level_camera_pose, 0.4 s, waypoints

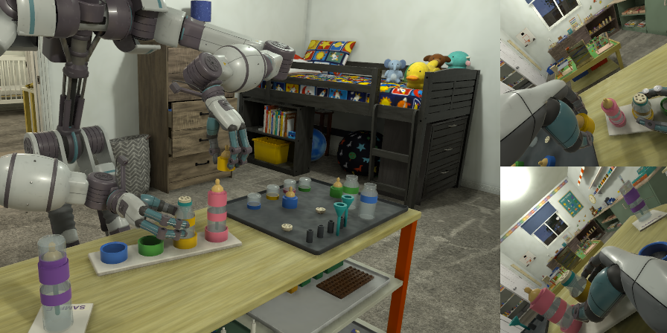R -152 434 1036, 97 25 8, 8 0 -100, 63, tips 21 16 153, 30 99 155, 6 100 154. L -54 309 1165, 0 100 1, -75 -1 66, 38, tips 22 -28 153, 30 -86 154, 5 -87 154. Base. Camera 509, 1 27 96, 100 -4 0
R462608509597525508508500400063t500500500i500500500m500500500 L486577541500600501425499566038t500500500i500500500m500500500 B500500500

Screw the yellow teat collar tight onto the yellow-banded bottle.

R462609509597525508509500400063t499500500 L465580513500600500420499561024t503464488i499522493m501515495
